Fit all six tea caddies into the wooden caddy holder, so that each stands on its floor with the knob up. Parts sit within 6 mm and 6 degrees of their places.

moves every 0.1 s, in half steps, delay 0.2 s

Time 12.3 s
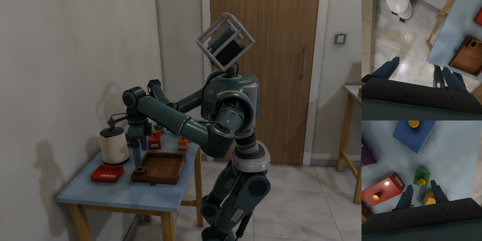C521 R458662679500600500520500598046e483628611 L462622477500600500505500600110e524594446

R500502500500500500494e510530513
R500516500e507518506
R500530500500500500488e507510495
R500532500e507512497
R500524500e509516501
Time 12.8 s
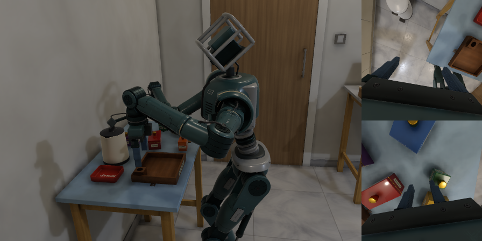C521 R458665679500600500520500598035e486634613 L462622477500600500505500600110e524594446

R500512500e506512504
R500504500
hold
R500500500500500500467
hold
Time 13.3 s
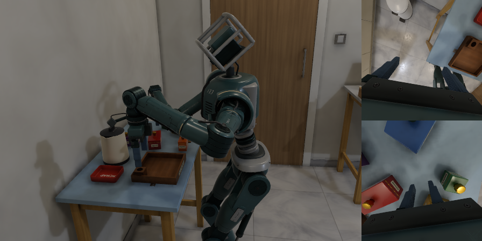C521 R458670679500600500520500598033e487637613 L462622477500600500505500600110e524593446

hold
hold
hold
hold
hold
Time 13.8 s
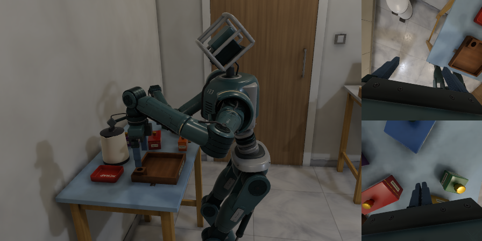C521 R458670679500600500520500598000e487637613 L462622477500600500505500600110e524594446

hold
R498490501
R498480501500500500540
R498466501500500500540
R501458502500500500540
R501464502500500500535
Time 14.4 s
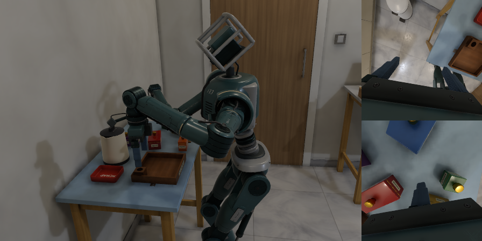C521 R457667679500600500520500598002e487636613 L462622477500600500505500600110e524594446

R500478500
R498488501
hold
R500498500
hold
